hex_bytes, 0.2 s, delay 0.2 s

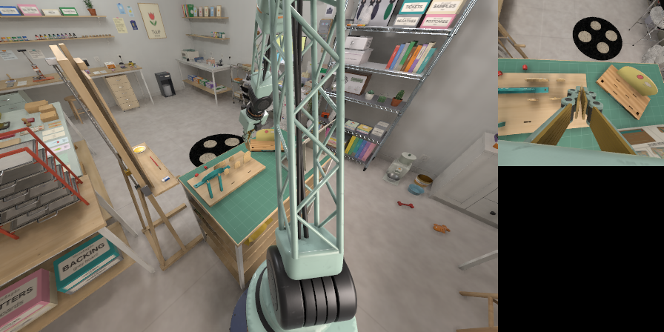R -15 556 866, -18 88 43, 83 -10 55, 3. Camera 770, 0 67 74, 100 0 0

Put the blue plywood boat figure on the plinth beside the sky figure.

8648DC89A69A79480CFFF
